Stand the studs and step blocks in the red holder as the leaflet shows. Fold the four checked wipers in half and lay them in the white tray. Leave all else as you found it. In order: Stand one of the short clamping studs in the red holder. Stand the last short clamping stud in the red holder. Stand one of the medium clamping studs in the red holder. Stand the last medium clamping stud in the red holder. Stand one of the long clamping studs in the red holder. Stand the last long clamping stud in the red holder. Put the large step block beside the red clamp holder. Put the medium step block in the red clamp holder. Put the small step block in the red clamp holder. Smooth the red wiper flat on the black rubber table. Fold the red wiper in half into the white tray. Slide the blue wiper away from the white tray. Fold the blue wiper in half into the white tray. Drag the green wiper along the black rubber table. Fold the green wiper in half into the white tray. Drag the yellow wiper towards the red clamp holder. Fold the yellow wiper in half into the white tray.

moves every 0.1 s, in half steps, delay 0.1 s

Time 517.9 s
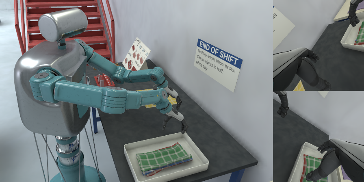C529 R549675482494600500600506501083t515498624i521595626m504596625e482601429 L549675536494600500400494499083t515503624i521404625m504405625e469645575

B457550564
B458548562
B461545559
B465541553
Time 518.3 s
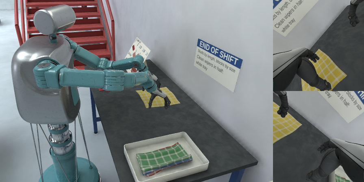C529 R534675527494600499598506517083t515498624i521595626m504596625e478601459 L525675580494600499402494483083t515503624i521404625m504405625e444645601

B470536546
B476530538
B482523528
B488515518
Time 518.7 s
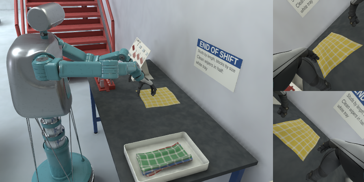C529 R518674560494600498595506530083t515498624i521595626m504596625e470601487 L502675611494600498405494470083t515503624i521404625m504405625e416645623

B495507509
hold
hold
hold
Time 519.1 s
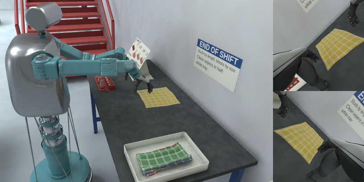C529 R515675565494600498594506532083t515498624i521595626m504596625e468601494 L497675616494600498406494468083t515503624i521404625m504405625e409645628

hold
hold
hold
hold
hold
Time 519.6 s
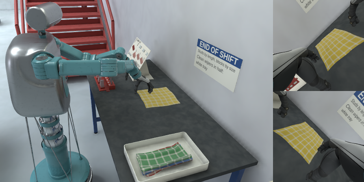C529 R515675565494600498594506532083t515498624i521595626m504596625e468601494 L497675616494600498406494468083t515503624i521404625m504405625e409645628

R503508500 L503508500
R506516500 L507516502
R508530500 L513530502
R513542502 L518542502
R515550502 L521550502
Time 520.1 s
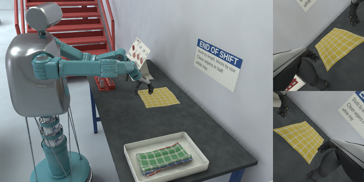C529 R516678565494600498594506532083t515498624i521595626m504596625e468604495 L499678616494600498406494468083t515503624i521404625m504405625e410645627

R517552501 L522552504
R515550502500498500500 L521550502500498500500
R513548502 L520548501
R511542500 L517540501
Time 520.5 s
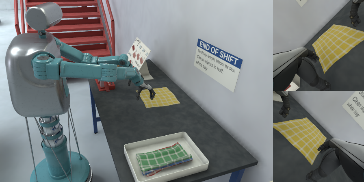C529 R519689566494600498594506533083t515498624i521595626m504596625e467611499 L503689617493600498406493467083t515503624i521404625m504405625e412645623

R508534500 L510532502
R504526502 L504526502
R500520500e497508511 L500522500
R500518500e497506508 L500518500
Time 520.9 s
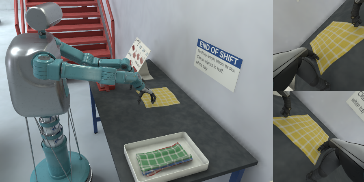C529 R521696566494600498594506533083t515498624i521595626m504596625e465617502 L506696617494600498406493467083t515503624i521404625m504405625e413644620

R500516500e498508507 L500516500
R500516500 L500514500
R500508500 L500510500
R500504500
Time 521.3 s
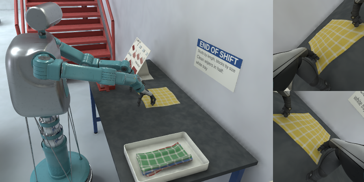C529 R521700566494600498594506533083t515498624i521595626m504596625e465618503 L506700617494600498406493467083t515503624i521404625m504405625e413644619

hold
hold
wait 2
R500502500 L500502500
R500506500 L500506500
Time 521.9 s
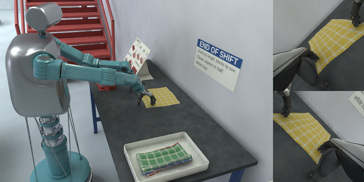C529 R521700566494600498594506533083t515498624i521595626m504596625e464619503 L506700617494600498406494467083t515503624i521404625m504405625e413644619

L500506500
R500504500 L500506500
R500504500 L500506500
R500506500 L499506499
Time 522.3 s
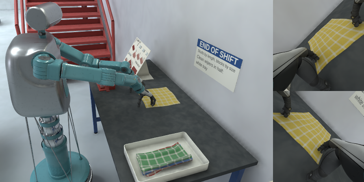C529 R521701566494600498594506533083t515498624i521595626m504596625e464619504 L506701617494600498406494467083t515503624i521404625m504405625e413644619

R500508500 L499508499m500499501
R499506499
R494506497 L494506497m501498501
R487506495 L487508495499500501500
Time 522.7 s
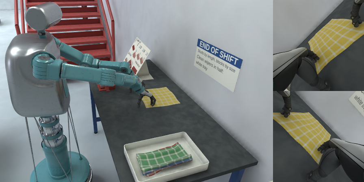C529 R521701566495600498594505533083t515498624i521595626m504596625e464620504 L506701617495600499406495467083t515503624i521404625m504405625e413644618

R480506493m500499501 L479508495
R475504490 L472508490
R471504489m500494501 L468506489m501505501
R469506487m500493501 L468506489m500507501
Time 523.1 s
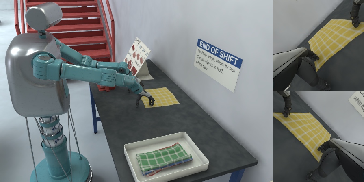C529 R517701565495600498594505533086t515498624i521595626m504601625e465618501 L502701616496600498406495467087t515503624i521404625m504398625e410648620

R471506489m500492501 L466506490m500508501
R469504490m500491501 L466508490m500509500
R468504489m501490501 L466508490m500509500
R468506489m501490500 L466508490m500509500
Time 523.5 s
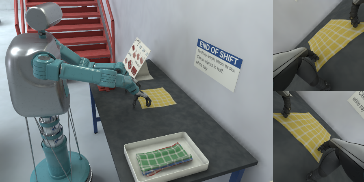C529 R512701563496600498594505533084t515498624i521595626m504599625e466617496 L496701613496600498406495467085t515503624i521404625m504401625e404653623

R471506489 L466508490
R471506489 L466508490m500508501
R469504490 L466508490
R468504489 L466508490
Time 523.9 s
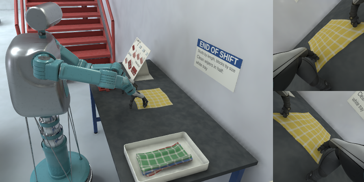C529 R506701561496600498594505533083t515498624i521595626m505595625e466617492 L490701611496600498406495467084t515503624i521404625m504404625e399657624

R469504490m499495501 L466508490
R471504489 L465508489
R471504489 L465508489
R469506487 L465508489
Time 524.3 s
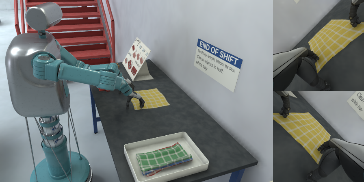C529 R501701559495600498594505533082t515498624i521595626m504595625e466617488 L484701609496600498406496467083t515503624i521404625m504404625e394661625

R468506489m500496500 L466508490
R468504489 L466508490
R469504490 L466506490
R471504489 L465506489
